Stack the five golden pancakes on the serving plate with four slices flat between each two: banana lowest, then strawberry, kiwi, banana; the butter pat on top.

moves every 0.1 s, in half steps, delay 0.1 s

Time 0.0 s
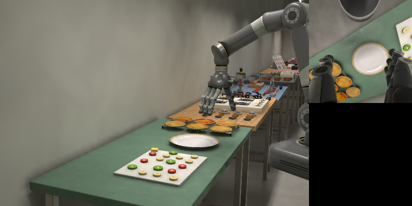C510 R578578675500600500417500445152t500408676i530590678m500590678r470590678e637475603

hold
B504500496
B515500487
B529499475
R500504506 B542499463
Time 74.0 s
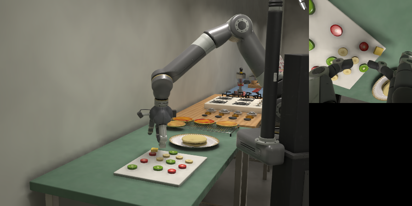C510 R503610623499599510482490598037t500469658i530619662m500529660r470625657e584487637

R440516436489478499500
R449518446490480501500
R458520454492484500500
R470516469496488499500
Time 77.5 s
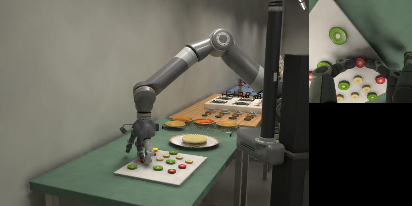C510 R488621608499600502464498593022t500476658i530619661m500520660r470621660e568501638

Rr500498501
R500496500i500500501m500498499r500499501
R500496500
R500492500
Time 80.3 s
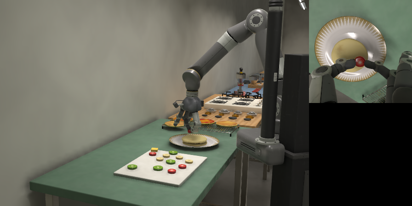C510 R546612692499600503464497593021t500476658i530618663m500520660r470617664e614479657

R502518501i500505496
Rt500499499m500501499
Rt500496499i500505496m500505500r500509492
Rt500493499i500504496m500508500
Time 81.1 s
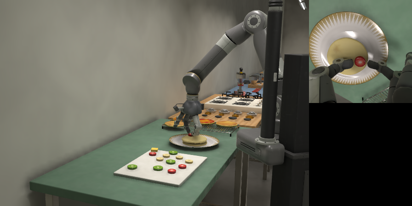C510 R546614692499600503464497593037t500469658i530624657m500529660r470623659e613479658

R499490498500504500500
R496480495500510500500
R487472483500518500500
R475470470500526500500
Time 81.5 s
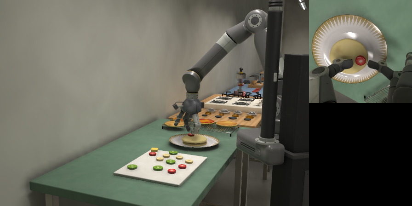C510 R544610690499600503475497597037t500469658i530625657m500529660r470623659e614478655

R460480453500532500500
R449494438500534500500
R442502429498534501500
R439506426498536501500
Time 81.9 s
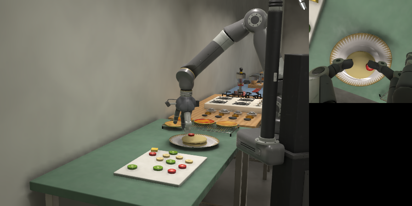C510 R533608675500600503501497600037t500469658i530625657m500529660r470623659e609478651

R439506426500536500500
R439508426500536500500
R439506424498536501500
R441506425499536502500
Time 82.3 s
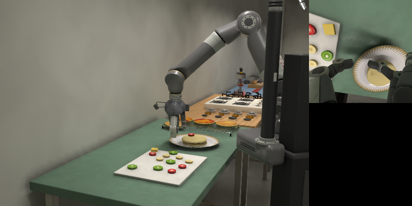C510 R521610660501600503526497597037t500469658i530625657m500529660r470623659e599481649

R440506428499534502500
R439508426498534501500
R442508427500534500500e452522487
R445510432501534502500
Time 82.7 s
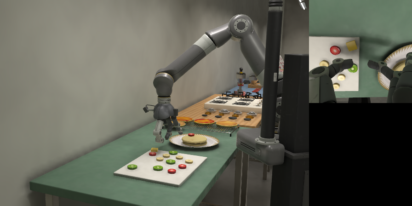C510 R508611644502600502551497586037t500469658i530625657m500529660r470623659e588486645

R452514441499530502500
R459516449499524502500
R471516463499518502500
R483512476501512502500
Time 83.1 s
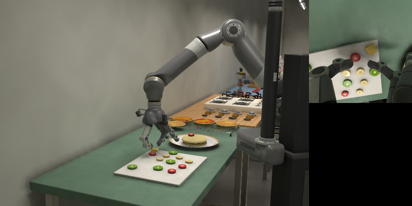C510 R498615631501600501568498573037t500469658i530625657m500529660r470623659e580491641

R493506490500506500500
hold
hold
hold
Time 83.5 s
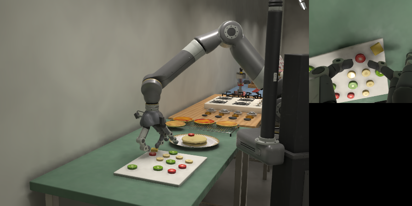C510 R498616631502600501569498572037t500469658i530625657m500529660r470623659e578492640

hold
R500514500
R501528502
R501526502
R500516500
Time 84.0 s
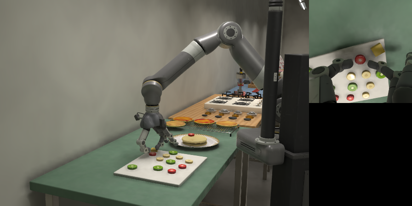C510 R498620631502600501569498572037t500469658i530625657m500529660r470623659e577493641

hold
R500504500
hold
R502500499t500508500m500492500r500502498
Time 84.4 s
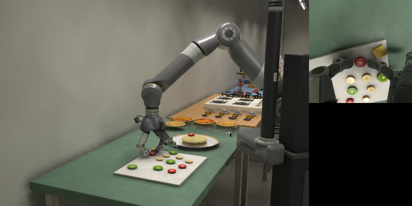C510 R498621631502600501569498572037t500469658i530625657m500529660r470623659e576494641

Rm500489500
Rt500506500m500490500
Rt500503500m500495500
hold
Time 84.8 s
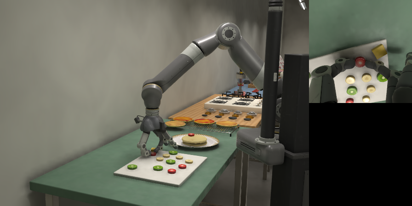C510 R498621631501600501569498572023t500475658i530625657m500521661r470622660e576494641

Rt500503499m500499499
Rt500504499
Rt500504499
Rt500500499i500499501m500497499
Rt500500499i500497503r500501499
Ri500496504
Rr500499500
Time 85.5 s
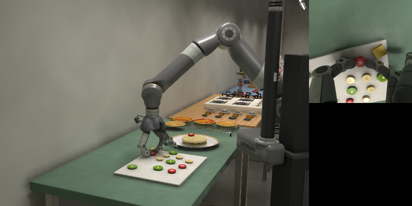C510 R498621631501600501569498572023t500475658i530623658m500522661r470621660e576494641

Ri500499501
hold
hold
R500498500
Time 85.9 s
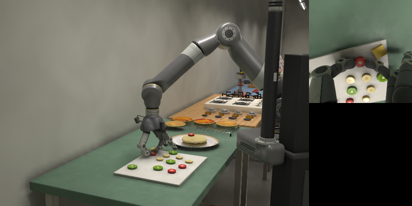C510 R498621631501600501569498572023t500475658i530621660m500521661r470615665e576494641

hold
R500496500
R500494500r500506495
R500492500
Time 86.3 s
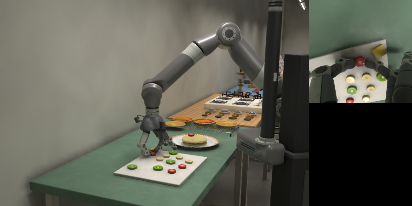C510 R498620631502600501569498572022t500475658i530621660m500521661r470616664e576493641

R500490500
R501484502500496500500
R505478505500490500500
R518470513500482500500
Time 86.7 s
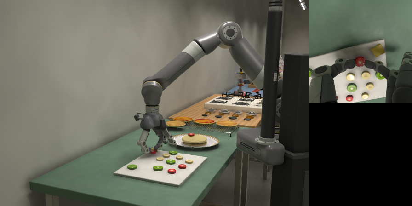C510 R498617631501600501566498575022t500475658i530621660m500521661r470618663e578492641

R533468528500474500500
R549474546500468500500
R563484559500466500500
R569492566500466500500
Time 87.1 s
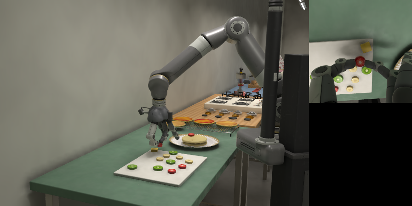C510 R508611641500600502547498588022t500475658i530621660m500521660r470618663e589485644

R573494565499464498500
R573494566501464498500
R571494567502466499500
R573494566501466498500
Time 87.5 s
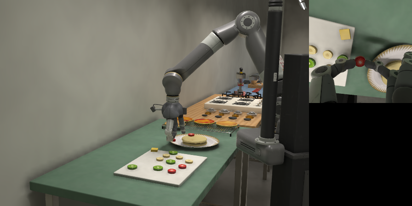C510 R526610658500600503518498598022t500475658i530621660m500521660r470618663e602480647

R573494566501464498500
R573494566500464500500
R573494566500466500500
R571494567501466498500
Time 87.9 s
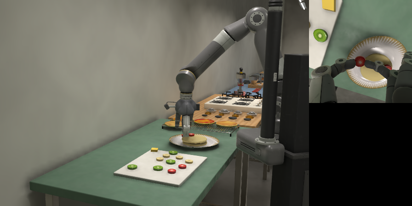C510 R540609671499600503494497600022t500475658i530621660m500521660r470618663e613476646

R571496565501464498500
R567500560502466499500
R559504554502472499500
R540518537499482498500
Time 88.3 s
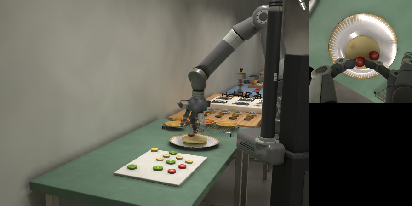C510 R555609685498600503469496595022t500475658i530621660m500521660r470618663e620474646

R520530517499490498500
R506528507
R502518501r500505496
Rt500499500i500501499m500501499
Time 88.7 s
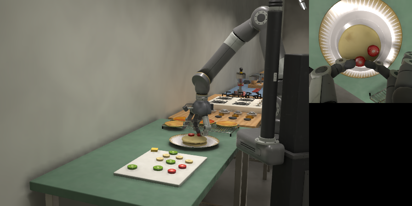C510 R557614687499600503464497593022t500475658i530621660m500521660r470619662e619476650

Rt500496500i500502498m500505500r500505496
Rt500494500i500503497m500508500r500504496
Rt500494500i500505496m500507500r500503497
hold
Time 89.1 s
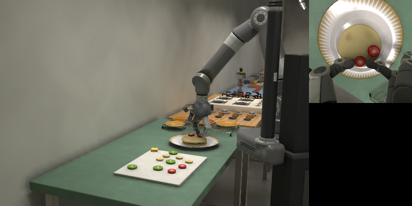C510 R557614687499600503465497593035t500470658i530623659m500528660r470624658e619476650

Ri500503497
Rm500501500
R499492498500498500500
R499482496500494500500
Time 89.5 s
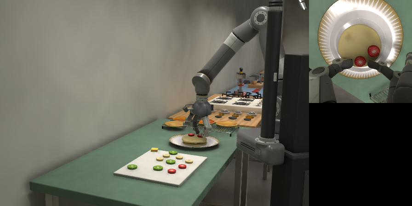C510 R557614687499600503464497593038t500468658i530625657m500529660r470624657e619475649

R493472483500486500500
R486468465500478500500
R477476442500472500500
R469490420500470500500
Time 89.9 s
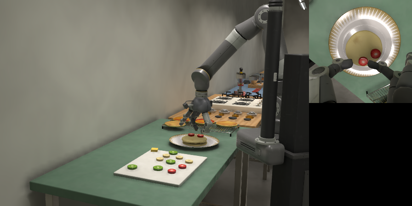C510 R553608677498600503447496585038t500468658i530625657m500529660r470625657e621473643

R463500409499470498500
R462504405498470499500
R463504407498470501500
R463504407498470501500
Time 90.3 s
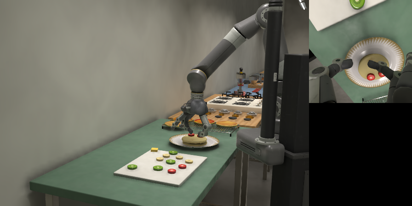C510 R545608656498600503429497570038t500468658i530625657m500529660r470625657e619473639

R462504405498470501500
R461506407498470501500e476506509
R463504407498470501500e470508513
R463504407498470501500
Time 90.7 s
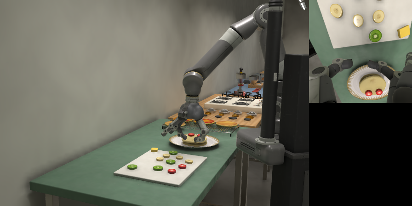C510 R537609635498600502414498552038t500468658i530625657m500529660r470625657e614475640

R463504407500470500500
R463506407500470500500
R463504407498470501500
R463504407498470501500
